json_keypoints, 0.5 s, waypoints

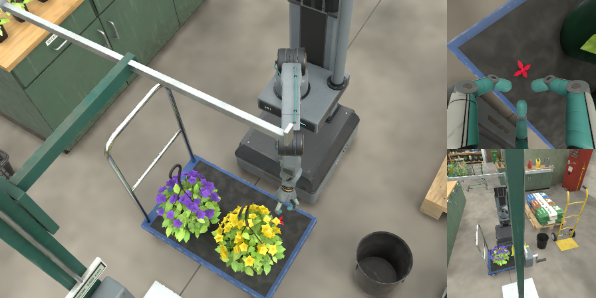R 441 166 264, 29 -1 -96, 44 -89 15, 36, tips 0 -26 132, 22 13 133, -23 13 132. Camera 1294 699 2433, -39 -37 -84, -55 83 -12
{"arm": {"points": [406.1, 167.3, 378.3, 428.9, 190.6, 259.5, 453.6, 140.5, 267.8], "thumb": [0.0, -26.5, 132.4], "index": [22.4, 13.0, 132.8], "middle": [-22.5, 13.5, 132.3]}}

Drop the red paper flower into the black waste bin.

{"arm": {"points": [438.5, 163.5, 289.1, 461.4, 186.8, 170.2, 486.1, 136.8, 178.5], "index": [22.3, 12.7, 133.0], "middle": [-23.3, 12.7, 132.3]}}
